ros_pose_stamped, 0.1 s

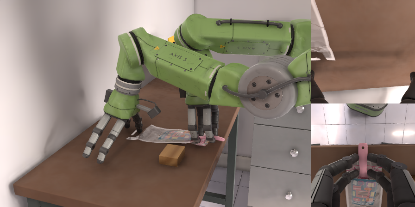R 548 125 801, -12 -4 -99, -34 94 0, 13, tips 18 -15 146, 18 15 146, -18 16 146, -18 -16 146. L 710 288 789, 21 16 -96, -33 94 8, 126, tips 18 101 127, 18 -103 128, -18 -101 129, -18 100 130. Base. Camera 138 773 1175, 62 -70 -35, -76 -65 -3
right_pose: {position: {x: 0.5481, y: 0.1248, z: 0.8009}, orientation: {x: 0.173, y: -0.983, z: 0.009, w: 0.063}}
right_gripper: {position: 0.0134}
right_thumb: {thumb_x: 0.0184, thumb_y: -0.0145, thumb_z: 0.1457}
right_index: {index_x: 0.0184, index_y: 0.0148, index_z: 0.1458}
right_middle: {middle_x: -0.0184, middle_y: 0.0158, middle_z: 0.1461}
right_ring: {ring_x: -0.0184, ring_y: -0.0161, ring_z: 0.1462}
left_pose: {position: {x: 0.7100, y: 0.2879, z: 0.7889}, orientation: {x: -0.159, y: 0.978, z: 0.062, w: 0.120}}
left_gripper: {position: 0.1261}
left_thumb: {thumb_x: 0.0184, thumb_y: 0.1014, thumb_z: 0.1270}
left_index: {index_x: 0.0184, index_y: -0.1028, index_z: 0.1281}
left_middle: {middle_x: -0.0184, middle_y: -0.1011, middle_z: 0.1294}
left_ring: {ring_x: -0.0184, ring_y: 0.1003, ring_z: 0.1299}
base: {forward: 0.0000, left: 0.0000, turn_left: 0.000}

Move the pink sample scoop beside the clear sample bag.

right_pose: {position: {x: 0.5535, y: 0.1262, z: 0.7999}, orientation: {x: 0.173, y: -0.984, z: 0.008, w: 0.045}}
right_gripper: {position: 0.0000}
right_thumb: {thumb_x: 0.0184, thumb_y: -0.0107, thumb_z: 0.1442}
right_index: {index_x: 0.0184, index_y: 0.0091, index_z: 0.1439}
right_middle: {middle_x: -0.0184, middle_y: 0.0088, middle_z: 0.1435}
right_ring: {ring_x: -0.0184, ring_y: -0.0100, ring_z: 0.1441}
left_pose: {position: {x: 0.7155, y: 0.2899, z: 0.7887}, orientation: {x: -0.159, y: 0.977, z: 0.063, w: 0.125}}
left_thumb: {thumb_x: 0.0184, thumb_y: 0.1019, thumb_z: 0.1264}
left_index: {index_x: 0.0184, index_y: -0.1053, index_z: 0.1255}
left_middle: {middle_x: -0.0184, middle_y: -0.1022, middle_z: 0.1282}
left_ring: {ring_x: -0.0184, ring_y: 0.1022, ring_z: 0.1282}
base: {forward: 0.0000, left: 0.0001, turn_left: 0.000}
